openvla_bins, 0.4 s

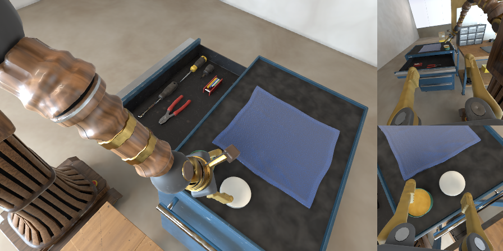R 79 124 546, 52 22 83, 18 92 -35, 100. L -526 -452 674, 81 54 -22, -55 57 -61, 100. Camera 707, 8 -56 -82

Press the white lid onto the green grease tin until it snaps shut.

150 132 130 102 158 178 255 128 128 128 128 128 128 255
